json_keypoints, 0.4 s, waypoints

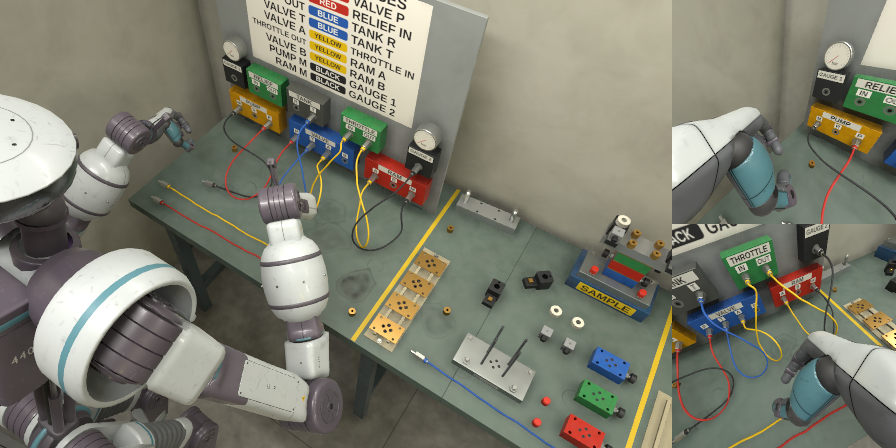R 578 -68 962, 5 66 -75, 73 -54 -42, 15, tips 21 33 153, 23 83 155, 9 54 93. L 643 319 956, 45 -34 -82, -61 -79 -1, 15, tips 24 -33 133, 26 -83 135, 9 -54 93. Base. Camera -68 -651 2067, 50 32 -80, 56 -83 2
{"right": {"points": [571.8, -146.6, 1052.7, 564.9, -58.4, 969.8, 590.3, -77.2, 955.0], "thumb": [21.4, 33.2, 152.9], "index": [23.0, 83.1, 154.7], "middle": [8.8, 54.1, 92.9]}, "left": {"points": [588.1, 359.9, 1054.5, 631.8, 305.0, 955.5, 653.3, 333.1, 955.7], "thumb": [23.8, -32.9, 132.8], "index": [25.6, -83.3, 134.9], "middle": [8.6, -54.1, 92.8]}, "base": [0.0, 0.0, 0.000]}

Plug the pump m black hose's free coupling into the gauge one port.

{"right": {"points": [588.9, -131.8, 1033.6, 570.0, -25.2, 978.9, 588.7, -40.5, 953.8], "thumb": [21.6, 33.3, 152.9], "index": [22.9, 83.4, 154.7], "middle": [8.7, 54.0, 92.3]}, "left": {"points": [589.3, 323.8, 1055.4, 620.9, 294.0, 942.1, 647.5, 316.3, 949.2], "index": [26.0, -83.0, 134.6], "middle": [8.5, -54.3, 93.6]}}
